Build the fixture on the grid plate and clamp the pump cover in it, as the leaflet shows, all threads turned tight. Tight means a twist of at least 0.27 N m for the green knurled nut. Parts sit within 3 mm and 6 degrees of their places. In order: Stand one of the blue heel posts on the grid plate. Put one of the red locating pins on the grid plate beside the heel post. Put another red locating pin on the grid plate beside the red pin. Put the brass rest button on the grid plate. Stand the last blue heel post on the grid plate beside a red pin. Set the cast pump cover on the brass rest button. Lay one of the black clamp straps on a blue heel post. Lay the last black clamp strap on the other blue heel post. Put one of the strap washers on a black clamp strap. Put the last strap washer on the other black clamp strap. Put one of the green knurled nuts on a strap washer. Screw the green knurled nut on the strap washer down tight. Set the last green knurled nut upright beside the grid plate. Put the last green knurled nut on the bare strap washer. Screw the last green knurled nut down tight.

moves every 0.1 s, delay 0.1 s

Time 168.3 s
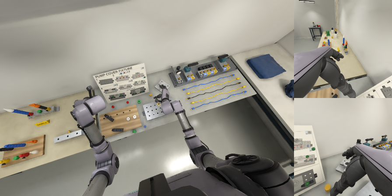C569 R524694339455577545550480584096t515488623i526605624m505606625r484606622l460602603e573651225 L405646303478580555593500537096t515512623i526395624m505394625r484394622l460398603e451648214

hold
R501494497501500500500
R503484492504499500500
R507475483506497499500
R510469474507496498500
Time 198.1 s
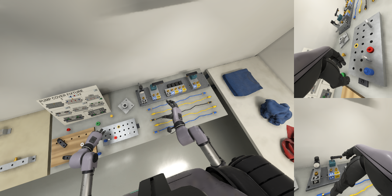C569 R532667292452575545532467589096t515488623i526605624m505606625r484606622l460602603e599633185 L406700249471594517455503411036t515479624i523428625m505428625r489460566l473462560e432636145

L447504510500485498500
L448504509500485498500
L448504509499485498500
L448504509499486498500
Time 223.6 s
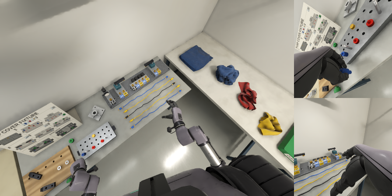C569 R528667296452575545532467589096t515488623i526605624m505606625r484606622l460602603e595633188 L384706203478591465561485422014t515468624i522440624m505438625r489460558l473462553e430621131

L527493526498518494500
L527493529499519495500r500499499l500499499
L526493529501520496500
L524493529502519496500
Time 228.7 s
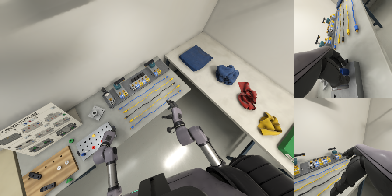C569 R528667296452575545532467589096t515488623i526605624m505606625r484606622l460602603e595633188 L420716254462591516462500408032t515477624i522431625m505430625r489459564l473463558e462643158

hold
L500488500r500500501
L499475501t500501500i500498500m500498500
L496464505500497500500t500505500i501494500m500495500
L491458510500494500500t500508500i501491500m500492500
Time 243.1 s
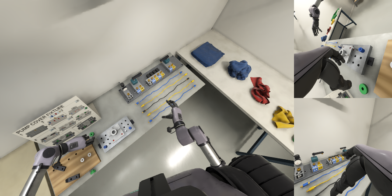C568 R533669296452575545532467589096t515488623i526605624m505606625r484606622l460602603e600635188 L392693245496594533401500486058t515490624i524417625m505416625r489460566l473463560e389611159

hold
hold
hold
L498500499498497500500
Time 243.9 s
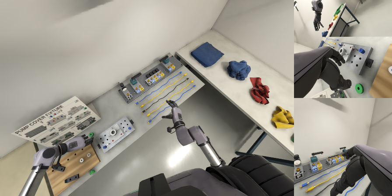C568 R533669296452575545532467589096t515488623i526605624m505606625r484606622l460602603e600635188 L390693243493597524403500474052t515487624i523420625m505419625r489460566l473462560e389610159

L492502495488484499500t500500501i500501500m500501500
L491502495488484499500t501491499i500504500m500504499r500500499l500500499
L491502494489485499500t500499500i500501500m500502500r500500501l500500499
L491502494489485499500t500497500i500502500m500502500r500500501l500500499
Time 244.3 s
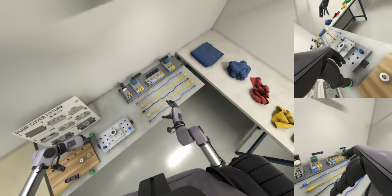C568 R533669296452575545532467589096t515488623i526605624m505606625r484606622l460602603e600635188 L386695240491599506412495453042t515481624i523424625m505423625r489460565l473462559e389611159

L491502494489484499500t499502500r500500501l500500501
L492503495489484499500t500501500l500500501
L491503495489485499500
L491503495490485499500
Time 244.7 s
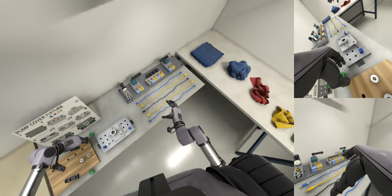C568 R533669296452575545532467589096t515488623i526605624m505606625r484606622l460602603e600635188 L383696237494599487425487435042t515482624i523425625m505424625r489460566l473463560e389612160

L491502494490484500500
L491502494490483500500
L491503494490484500500
L491503494490484500500
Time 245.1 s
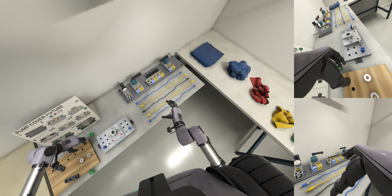C568 R533669296452575545532467589096t515488623i526605624m505606625r484606622l460602603e600635188 L379697234500596472442477422042t515482624i523425625m505424625r489460566l473462560e390613161

L491503494491484500500
L491503494491484500500
L490503494491483500500
L491503495491483501500
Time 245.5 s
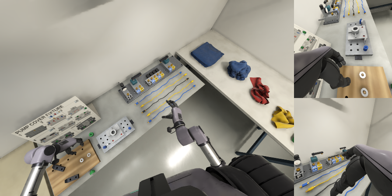C568 R533669296452575545532467589096t515488623i526605624m505606625r484606622l460602603e600635188 L375698231509591459462465414042t515482624i523425625m505424625r489460566l473462560e391615162

L490503494491483501500
L491503493492484501500
L491502493492484501500
L491502494492483502500
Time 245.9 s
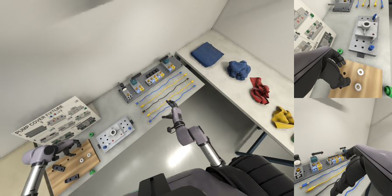C568 R533669296452575545532467589096t515488623i526605624m505606625r484606622l460602603e600635188 L372699228519585452485454413042t515482624i523425625m505424625r489460566l473462560e391617163

L490503494492483502500
L491503493492483502500
L491503493493483502500
L490503493493483503500
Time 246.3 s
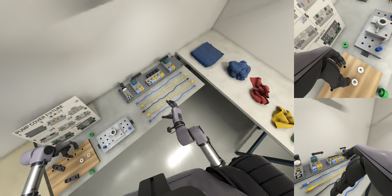C568 R533669296452575545532467589096t515488623i526605624m505606625r484606622l460602603e600635188 L368700225530580448509444418042t515482624i523425625m505424625r489460566l473462560e392618164

L490503493493483503500
L491503492493482503500
L491502492493482503500
L491502492493483503500
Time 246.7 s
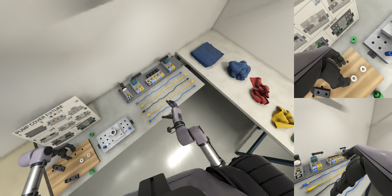C568 R533669296452575545532467589096t515488623i526605624m505606625r484606622l460602603e600635188 L364701222541576450531437429042t515482624i523425625m505424625r489460566l473462560e392618164

L491503493494483503500
L491503493494483504500
L491502492494482504500
L491502492494482504500
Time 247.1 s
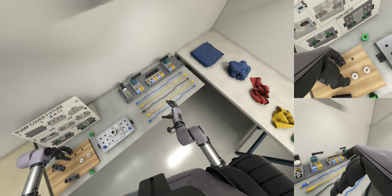C568 R533669296452575545532467589096t515488623i526605624m505606625r484606622l460602603e600635188 L361702219550574455551433447042t515482624i523425625m505424625r489460566l473462560e392618164

L491502492494483504500
L491502493494483505500
L491502492495483505500
L492502492495483505500
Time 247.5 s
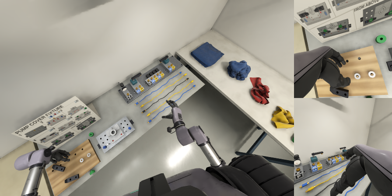C568 R533669296452575545532467589096t515488623i526605624m505606625r484606622l460602603e600635188 L357703216556574462567433468042t515482624i523425625m505424625r489460566l473462560e392618164

L492502491495482505500
L492502492495483506500
L492502492495483506500
L492502492495483506500
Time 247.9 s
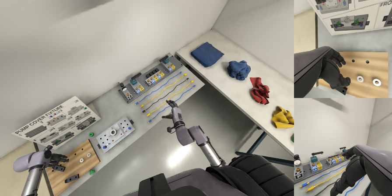C568 R533669296452575545532467589096t515488623i526605624m505606625r484606622l460602603e600635188 L354703212559576472577437492042t515482624i523425625m505424625r489460566l473462560e392618164

L492502492495482506500
L493502492496483507500
L493502492496483507500
L492502491496483507500
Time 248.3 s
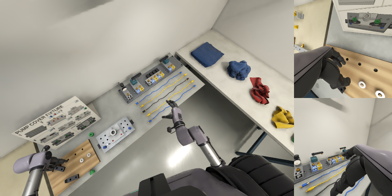C568 R533669296452575545532467589096t515488623i526605624m505606625r484606622l460602603e600635188 L350705209557580482582445517042t515482624i523425625m505424625r489460566l473462560e392619163

L492501493496483507500
L493501492496483508500
L493502493496484508500
L493502492496484508500
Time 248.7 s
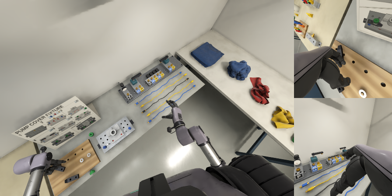C568 R533669296452575545532467589096t515488623i526605624m505606625r484606622l460602603e600635188 L347705206551585491580456541042t515482624i523425625m505424625r489460566l473462560e393619163

L493502493496483508500
L493502492496483509500
L494502492497484509500
L494502492497484509500
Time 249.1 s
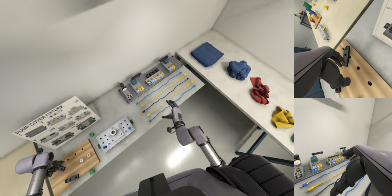C568 R533669296452575545532467589096t515488623i526605624m505606625r484606622l460602603e600635188 L343706203541591498572469562042t515482624i523425625m505424625r489460566l473462560e394621164

L494502492497484509500
L494502493497484510500
L494501494497485509500
L496501496498491506500
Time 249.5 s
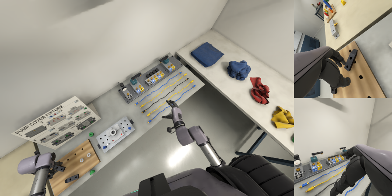C568 R533669296452575545532467589096t515488623i526605624m505606625r484606622l460602603e600635188 L340707200528596503558481579042t515482624i523425625m505424625r489460566l473462560e396623164

hold
hold
hold
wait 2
L501500500
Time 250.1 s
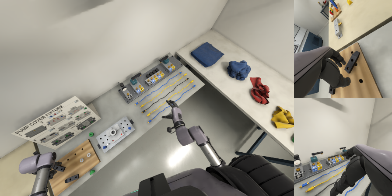C568 R533669296452575545532467589096t515488623i526605624m505606625r484606622l460602603e600635188 L339708199524597503555484582042t515482624i523425625m505424625r489460566l473462560e396624165

hold
hold
hold
L498500498498493504500
L495501495497486508500
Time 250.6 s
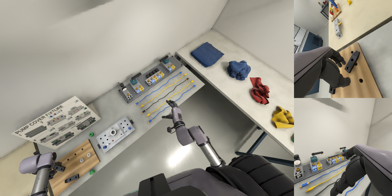C568 R533669296452575545532467589096t515488623i526605624m505606625r484606622l460602603e600635188 L339708199524597503554484583042t515482624i523425625m505424625r489460566l473462560e397624165

L494502494497484510500
L493502493497484510500
L494503493497484510500
L494503494497485510500
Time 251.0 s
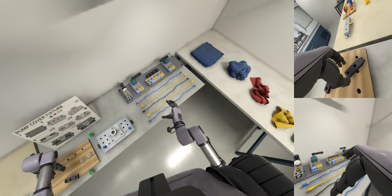C568 R533669296452575545532467589096t515488623i526605624m505606625r484606622l460602603e600635188 L336708196509600502534495594042t515482624i523425625m505424625r489460566l473462560e398627168

L496509495497489507500
L497514497498494504500
L499511500
L500504500500499501500
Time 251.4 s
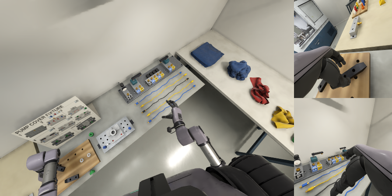C568 R533669296452575545532467589096t515488623i526605624m505606625r484606622l460602603e600635188 L334713195500600500521500598042t515482624i523425625m505424625r489460566l473462560e401631174

hold
hold
hold
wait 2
L495508501
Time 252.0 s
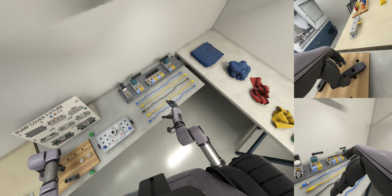C568 R533669296452575545532467589096t515488623i526605624m505606625r484606622l460602603e600635188 L334713195500600500521500598042t515482624i523425625m505424625r489460566l473462560e401632175

L491516502500500499500t500499500i500502500m500502500
L492519503t500495500i500505500m500505500
L494516502
L497510501i500505500m500505500
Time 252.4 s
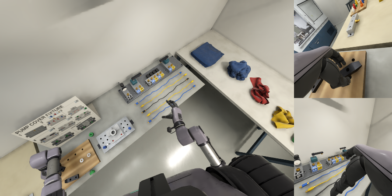C568 R533669296452575545532467589096t515488623i526605624m505606625r484606622l460602603e600635188 L331719195501600500520500598037t515480624i523428625m505427625r489460566l473462560e402634184

Lt500496500i500505500m500505500
Li500505500m500505500
Lt500496500i500501500m500505500
Lt500496500i500499500m500499500
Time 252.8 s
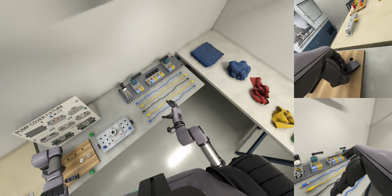C569 R534667290452575545532467589096t515488623i526605624m505606625r484606622l460602603e600633183 L332719190501600500520500598027t515475624i522433625m505433625r489460566l473462560e403633183

Lt500501500i500501500m500501500
Lt500492498i500506499m500505498r500500498l500500499
Lt501482495i499511497m500510496r500500497l500500497
Lt502475492i499513496m500513495
L500500500r500500497
Lt503476492i499513497r500500497l500500498
Ll500500498
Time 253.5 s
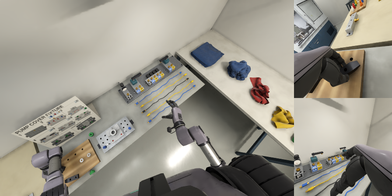C568 R533669296452575545532467589096t515488623i526605624m505606625r484606622l460602603e600635188 L331721196500600500521500598022t515473624i522435625m505435625r489460563l473462557e402635189

L500498500i499513496r500500497l500500498
L501489501500501500500l500500498
L504481502500504500500r500499497l500499498
L512482505500510500500
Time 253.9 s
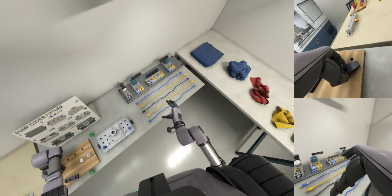C568 R533669296452575545532467589096t515488623i526605624m505606625r484606622l460602603e600635188 L331719196500600500521500598022t515473624i522435625m505435625r489460560l473462555e402634186

L521489509500515500500i499512496r500499498l500499498
L527494512500518499500
L527495512500519499500r500499498l500499498
L525495511501518500500
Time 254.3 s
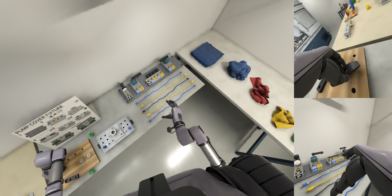C569 R534667290452575545532467589096t515488623i526605624m505606625r484606622l460602603e600633183 L340712194500600499540500592022t515473624i522435625m505435625r488459557l473461552e406632165

L525495512501519500500
L525496512500519500500
L526495512500519500500
L525495511500518499500
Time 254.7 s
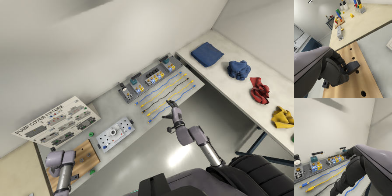C569 R534667290452575545532467589096t515488623i526605624m505606625r484606622l460602603e600633183 L351710199500600500564500577022t515473624i522435625m505435625r488458556l472461551e412633156

L525495511500518499500
L525495512501518500500
L526495512501519500500
L526496511500519500500
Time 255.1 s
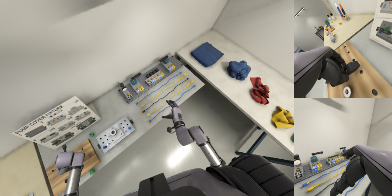C568 R533669296452575545532467589096t515488623i526605624m505606625r484606622l460602603e600635188 L361710209500600500582500557022t515473624i522435625m505435625r488458556l472461551e419635155

L525496511500518500500
L525495512500518500500
L526495512500519499500
L526495511500519499500
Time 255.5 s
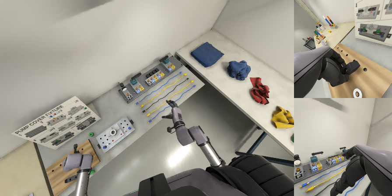C568 R533669296452575545532467589096t515488623i526605624m505606625r484606622l460602603e600635188 L372708214500600499595500532022t515473624i522435625m505435625r488458556l472461551e428637150

L525495511501518500500
L525495511501518500500
L525495512500518500500
L525495512500519500500
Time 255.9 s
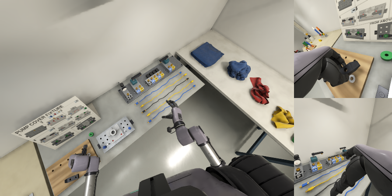C569 R534667290452575545532467589096t515488623i526605624m505606625r484606622l460602603e600633183 L384704213500600499600500505022t515473624i522435625m505435625r488458556l472461551e438636141

L526495512501519500500
L525496511501518499500
L526496511500518499500
L525495511500518500500
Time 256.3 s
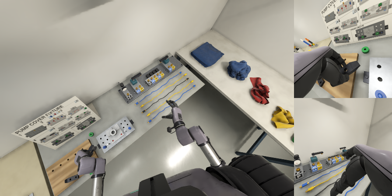C568 R533669296452575545532467589096t515488623i526605624m505606625r484606622l460602603e600635188 L393705223500600499598500480022t515473624i522435625m505435625r488458556l472461551e448638144

L526495511500519500500
L526495512500519499500
L525495512501519499500
L525495512501518499500
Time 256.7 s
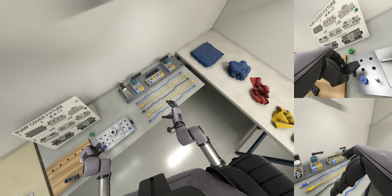C569 R534667290452575545532467589096t515488623i526605624m505606625r484606622l460602603e600633183 L406701223500600499587500451022t515473624i522435625m505435625r488458556l472461551e459636138

L525495511500518500500
L525495511500518500500
L524496511501518500500
L517504508501513499500
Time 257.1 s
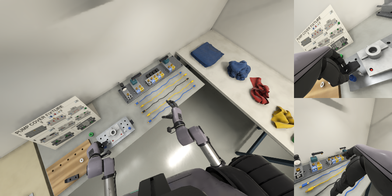C568 R533669296452575545532467589096t515488623i526605624m505606625r484606622l460602603e599635188 L416701234500600499571500429022t515473624i522435625m505435625r488458556l472461551e468638145

L509511504500507499500
L503509501
L501503501500501500500
hold
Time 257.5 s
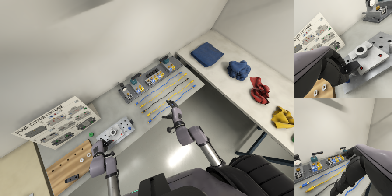C568 R533669296452575545532467589096t515488623i526605624m505606625r484606622l460602603e600635188 L422704236500600499561499421022t515473624i522435625m505435625r488458556l472461551e472638146

L500499500
hold
hold
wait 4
L499501500
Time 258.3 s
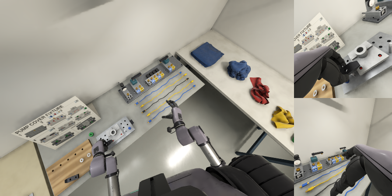C569 R534667290452575545532467589096t515488623i526605624m505606625r484606622l460602603e600633183 L423702231500600500561500420022t515473624i522435625m505435625r488458556l472461551e473636141

L499502501
L499504501t504476492i499513496m500511496r500499500l500499500
L500505500
L500506499
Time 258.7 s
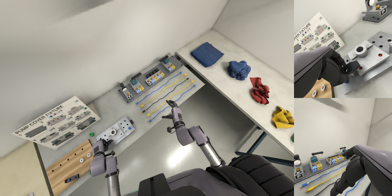C568 R533669296452575545532467589096t515488623i526605624m505606625r484606622l460602603e600635188 L421705236500600500561500420022t515473624i522435625m505435625r488457556l472460551e472638147

L500506500
L500504500
hold
hold
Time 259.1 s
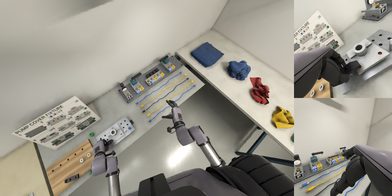C568 R533669296452575545532467589096t515488623i526605624m505606625r484606622l460602603e600635188 L422708236500600499560500420022t516473624i522435625m505435625r488457556l472460551e471639147

hold
L500504501
L500510500t502481494i499510497m500508497
L500512500t501494498i500503499m500503499
L500511500t500501500i500499500m500499500
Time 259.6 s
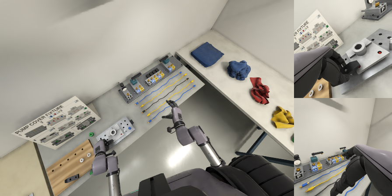C568 R533669296452575545532467589096t515488623i526605624m505606625r484606622l460602603e600635188 L422710236500600500561500420022t516473624i522435625m505435625r488457556l472460551e471639147

hold
L500501500i500499500m500499500
Lt501500500i500499500m500499500
Lt500502500i500497500m500497500
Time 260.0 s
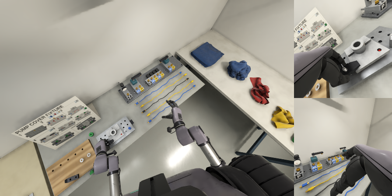C568 R533669296452575545532467589096t515488623i526605624m505606625r484606622l460602603e600635188 L422713236500600500560500420027t516475624i522433626m505433625r488457556l472460551e471639148

Lt500506500i501493500m500493500r500501503l500501502
Lr500501505l500501504
Lt499503500i500496500r500501505l500501504
Lr500501506l500501505
Lr500501505l500501504
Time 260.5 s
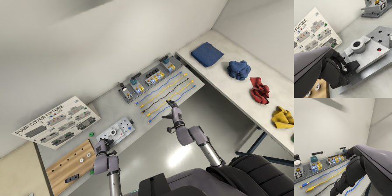C568 R533669296452575545532467589096t515488623i526605624m505606625r484606622l460602603e600635188 L422713236500600500560500420039t516480624i523427626m505427626r488458560l473461554e471639148

Lr500501504l500501504
Ll500501502
Lr500501501
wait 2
L500491500
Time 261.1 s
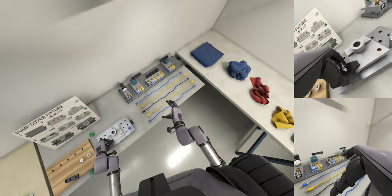C568 R533669296452575545532467589096t515488623i526605624m505606625r484606622l460602603e600635188 L422713236500600500560500420038t515480624i523426626m505427626r489460566l473462559e471639148

L499481500
L499471500
L500466500
L501469500
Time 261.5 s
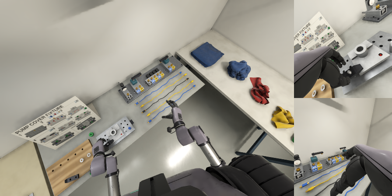C568 R533669296452575545532467589096t515488623i526605624m505606625r484606622l460602603e600635188 L421703236500600500561500420038t515480624i523426626m505427626r489460566l473462559e472638147

L500477500
L500488500
hold
L500500500
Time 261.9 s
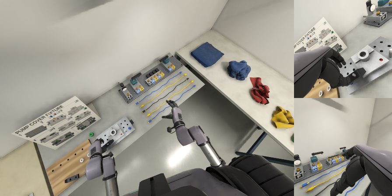C568 R533669296452575545532467589096t515488623i526605624m505606625r484606622l460602603e600635188 L422695236500600500560500420038t515480624i523426626m505427626r489460566l473462559e473637145

hold
B499499500
B493497500
B482493500
B468488500
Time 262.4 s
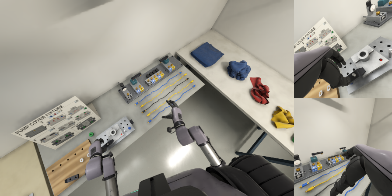C569 R534667290452575545532467589096t515488623i526605624m505606625r484606622l460602603e601633182 L422693231500600500561500420038t515480624i523426626m505427626r489460566l473462559e474635139

B456484500
B448481500
B443480500
B442479501
